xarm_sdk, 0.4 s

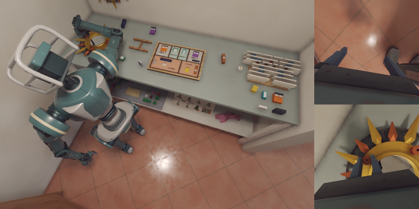R 568 -465 881, 40 -25 -88, -53 -85 0, 25. L 95 375 295, -1 1 -100, 0 -100 -1, 110. Base. Camera -559 97 1796, 25 -32 -91, -85 -53 -5
right.set_servo_cartesian([567.9, -465.1, 881.0, 179.9, -28.0, -31.8])
right.set_gripper_position(195)
left.set_servo_cartesian([95.3, 375.0, 294.7, -179.4, 0.4, 0.1])
left.set_gripper_position(850)
base.move(0.0, 0.0, 0.0)

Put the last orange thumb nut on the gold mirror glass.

right.set_servo_cartesian([568.9, -465.2, 878.8, 179.9, -28.0, -31.8])
right.set_gripper_position(115)
left.set_servo_cartesian([95.5, 374.8, 294.7, -179.4, 0.4, 0.1])
